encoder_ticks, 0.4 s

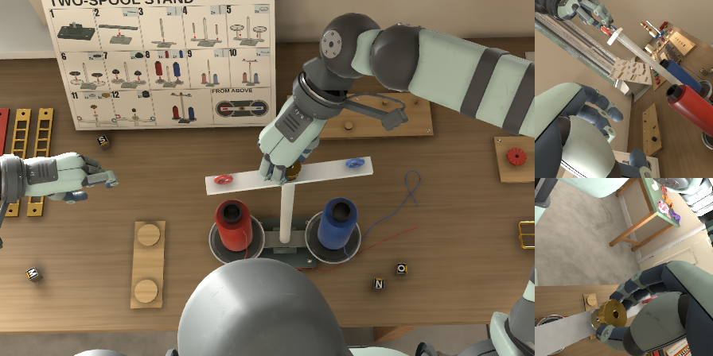R joints 135 21 57 103 19 -59 -105, 372 0 1177, 0 0 -100, -64 77 0, 23, tips 13 21 105, 20 56 105, 5 56 105, -8 36 47. L joints 133 91 45 111 45 -47 -128, 382 280 1072, 9 -41 -91, -19 89 -42, 23, tips 14 -14 91, 14 -64 91, 5 -36 62, -8 -34 55. Torso joints 823. Base. Camera 77 30 1935, 35 0 -94, -3 -100 -1
3586,2288,2695,3223,2268,1374,848,23,13,21,105,20,56,105,5,56,105,-8,36,47,3566,3088,2558,3314,2556,1511,587,23,14,-14,91,14,-64,91,5,-36,62,-8,-34,55,823,0,0,2048

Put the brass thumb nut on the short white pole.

3577,2288,2685,3230,2264,1388,840,8,14,34,101,19,48,103,5,50,103,-8,36,47,3566,3087,2557,3315,2555,1512,588,24,14,-14,90,13,-64,92,5,-36,62,-8,-34,55,823,0,0,2048
